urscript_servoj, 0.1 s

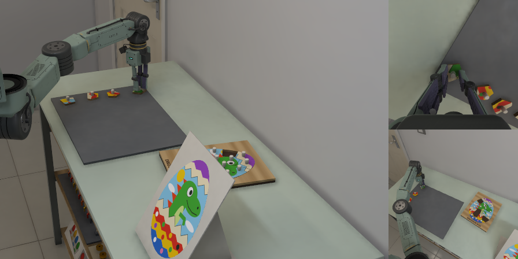R joints -61 96 88 40 -93 -96 78, 752 456 860, 0 0 -100, -84 -54 0, 24. Torso joints 610. Base. Camera 126 -1505 1766, 35 81 -47, 92 -39 2
servoj([-1.0647, 1.6790, 1.5435, 0.6976, -1.6194, -1.6720, 1.3649])
rq_move(205)
set_torso([0.610])
set_base([0.000, 0.000, 0.0000])

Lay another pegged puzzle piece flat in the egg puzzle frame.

servoj([-1.0660, 1.6843, 1.5648, 0.6990, -1.6391, -1.6607, 1.3649])
rq_move(254)
